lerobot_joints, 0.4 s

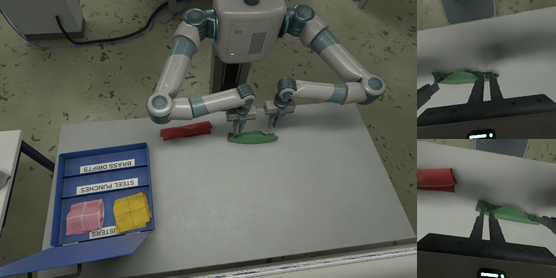R joints 84 27 -92 129 77 -91 -79, 457 -71 955, 10 0 -100, 0 100 0, 15. L joints 83 33 -91 134 77 -92 -78, 442 106 961, 10 0 -99, 0 100 0, 15. Torso joints 748. Base. Camera 1030 -316 2045, -45 8 -89, 11 99 4
{"right_j1.pos": 83.7, "right_j2.pos": 27.3, "right_j3.pos": -91.7, "right_j4.pos": 128.9, "right_j5.pos": 77.0, "right_j6.pos": -91.2, "right_j7.pos": -78.5, "right_grip.pos": 11, "left_j1.pos": 83.3, "left_j2.pos": 32.5, "left_j3.pos": -90.6, "left_j4.pos": 134.1, "left_j5.pos": 77.0, "left_j6.pos": -92.1, "left_j7.pos": -78.4, "left_grip.pos": 11, "t1.pos": 748.3, "forward.pos": 0.0, "left.pos": 0.0, "turn_left.pos": 0.0}

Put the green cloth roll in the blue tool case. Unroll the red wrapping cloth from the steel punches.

{"right_j1.pos": 83.5, "right_j2.pos": 28.7, "right_j3.pos": -91.5, "right_j4.pos": 130.0, "right_j5.pos": 77.0, "right_j6.pos": -91.7, "right_j7.pos": -74.9, "right_grip.pos": 19, "left_j1.pos": 83.0, "left_j2.pos": 31.7, "left_j3.pos": -90.3, "left_j4.pos": 133.0, "left_j5.pos": 77.4, "left_j6.pos": -92.5, "left_j7.pos": -74.2, "left_grip.pos": 18, "t1.pos": 748.3, "forward.pos": 0.0, "left.pos": 0.1, "turn_left.pos": 0.0}
